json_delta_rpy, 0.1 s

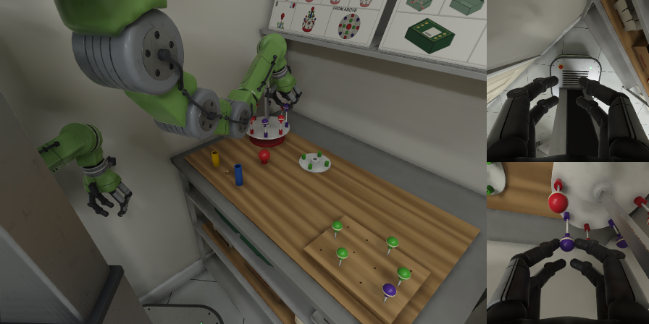R 659 -487 164, 36 -28 -89, 61 79 0, 19, tips 18 -18 147, 18 17 146, -18 11 144, -18 -11 144. L 241 69 25, 0 0 -100, 0 -100 0, 29, tips 18 23 147, 18 -22 146, -18 -22 146, -18 22 146. Base. Camera -320 -386 619, 80 7 -60, 5 -100 -6

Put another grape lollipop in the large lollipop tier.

{"right": {"grip": 0.03}}
